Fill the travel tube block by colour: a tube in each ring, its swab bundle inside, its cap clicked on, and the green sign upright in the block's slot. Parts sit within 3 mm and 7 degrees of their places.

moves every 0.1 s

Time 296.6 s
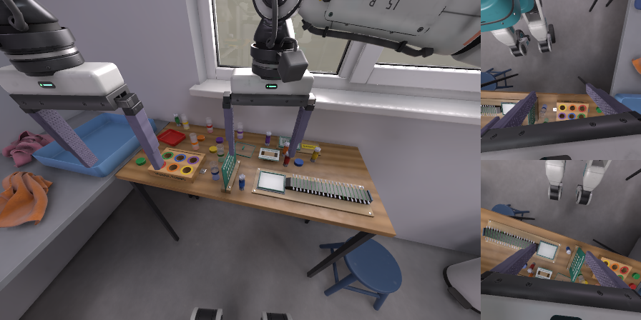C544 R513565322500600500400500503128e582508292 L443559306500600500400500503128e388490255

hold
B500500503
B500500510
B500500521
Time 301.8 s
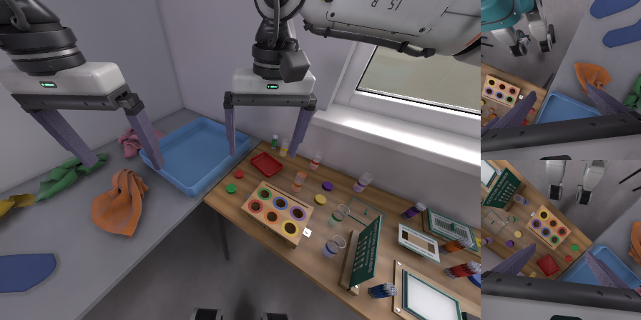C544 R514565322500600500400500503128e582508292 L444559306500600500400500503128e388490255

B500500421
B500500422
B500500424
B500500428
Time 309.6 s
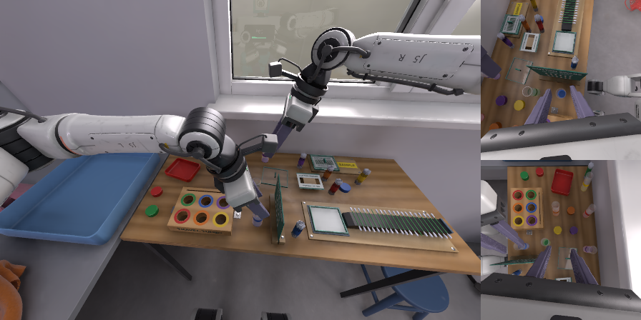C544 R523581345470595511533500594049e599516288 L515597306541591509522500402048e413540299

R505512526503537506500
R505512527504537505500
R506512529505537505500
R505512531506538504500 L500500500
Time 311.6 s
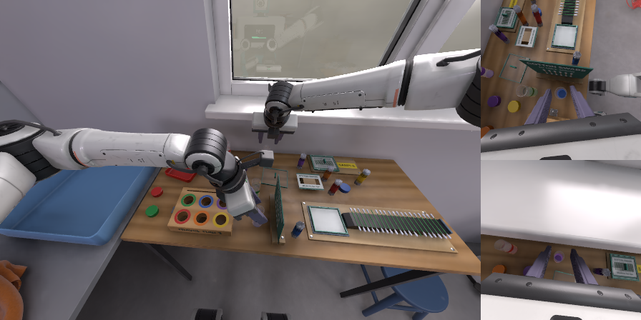C544 R527598378505585553600500491049e578515296 L515607306541591509522500402048e412545298

hold
L500501501
hold
L500500500
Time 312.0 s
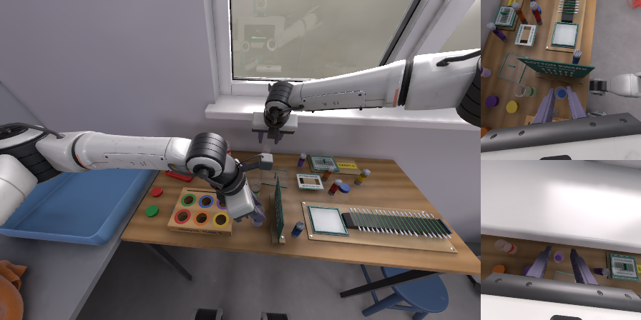C544 R527598378505585553600500491049e578515296 L515608306541591509522500402029e412546298

hold
L500500500500500500495
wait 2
L499489500
L496477501
L485470505
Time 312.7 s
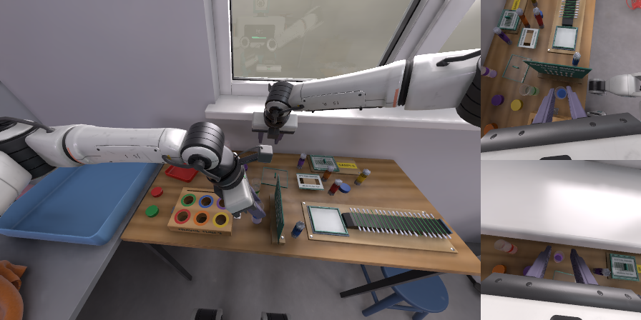C544 R527598378505585553600500491049e578515296 L513601307541591509522500402029e411543298

L472468509
L461474513
L454484516
L451493517
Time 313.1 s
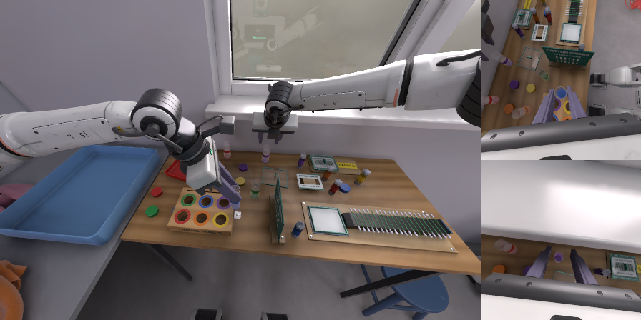C544 R527598378505585553600500491049e578515296 L498592312541591509522500402029e397539290

L450499516
L453506515
L459511514
L473513510
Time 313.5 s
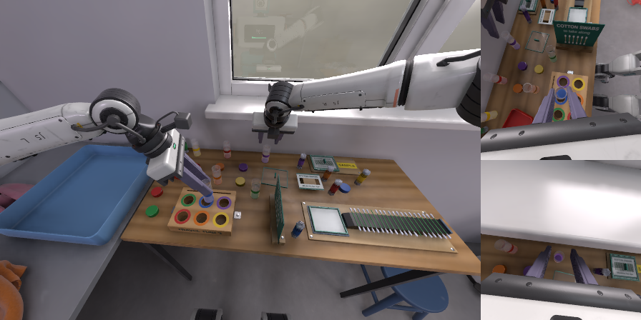C544 R527598378505585553600500491049e578515296 L478594318542590509522500402029e383541277

L487512504
L496509501
L499504501
hold
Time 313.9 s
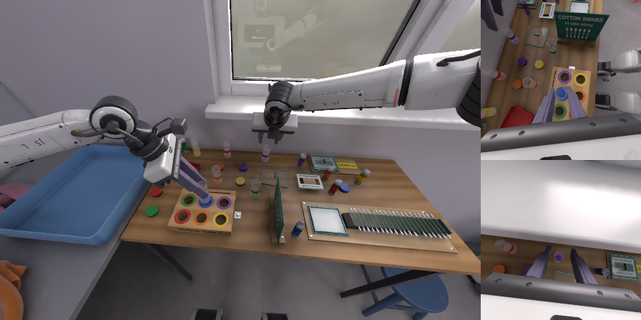C544 R527598378505585553600500491049e578515296 L474598319541591509522500402029e382542275

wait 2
L500501500
L500502501
L500506501e501498501
L500510500
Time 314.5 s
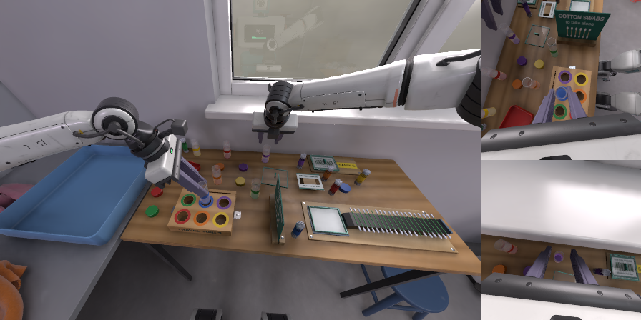C544 R527598378505585553600500491049e578515296 L474598320541591509522500402029e382542275

L500512500
L500515500
L500513500
L500509500
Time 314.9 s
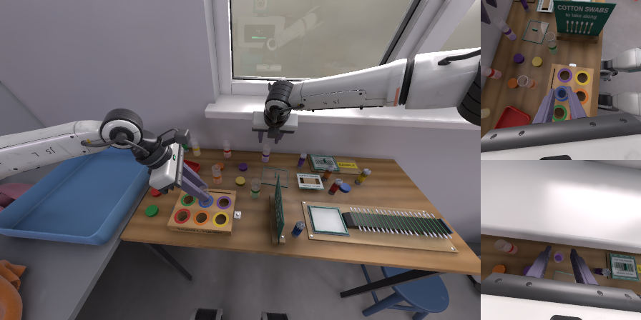C544 R527597378505585553600500491049e578515296 L474604319541591509522500402029e382544275

L500504500
hold
hold
L500500500500500500510
hold
